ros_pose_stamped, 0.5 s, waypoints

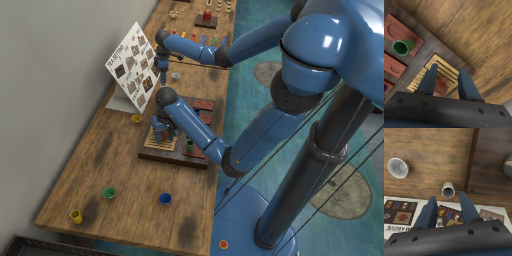R 639 -314 97, -1 0 -100, -44 90 1, 46. L 451 95 135, 3 -2 -100, 75 66 1, 43. Base. Camera 161 761 985, 18 -66 -73, -94 -34 8
right_pose: {position: {x: 0.6394, y: -0.3144, z: 0.0974}, orientation: {x: 0.226, y: -0.974, z: -0.002, w: 0.004}}
right_gripper: {position: 0.0455}
left_pose: {position: {x: 0.4513, y: 0.0954, z: 0.1351}, orientation: {x: 0.412, y: 0.911, z: -0.001, w: 0.017}}
left_gripper: {position: 0.0432}
base: {forward: 0.0000, left: 0.0000, turn_left: 0.000}

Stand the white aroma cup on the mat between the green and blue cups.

right_pose: {position: {x: 0.6390, y: -0.3146, z: 0.0977}, orientation: {x: 0.227, y: -0.974, z: -0.001, w: 0.002}}
left_pose: {position: {x: 0.4919, y: 0.2828, z: 0.1221}, orientation: {x: 0.413, y: 0.911, z: 0.002, w: 0.000}}
base: {forward: 0.0000, left: 0.0001, turn_left: 0.000}
